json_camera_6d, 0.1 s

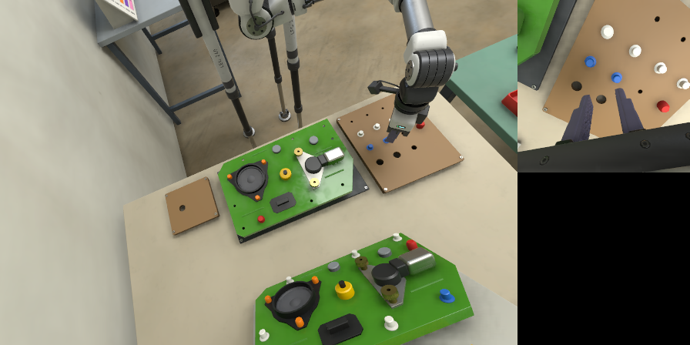R 371 -111 660, 19 40 90, 41 -86 30, 32. Base. Camera 705, -20 -39 -90
{"arm": {"position": [0.371, -0.111, 0.660], "rotation": [-0.891, -0.314, 0.329, 0.413, -0.861, 0.296], "gripper": 0.032}, "base": [0.000, 0.000, 0.000]}

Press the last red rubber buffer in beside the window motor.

{"arm": {"position": [0.420, -0.135, 0.670], "rotation": [-0.891, -0.312, 0.330, 0.411, -0.863, 0.293], "gripper": 0.032}, "base": [0.000, 0.000, 0.000]}
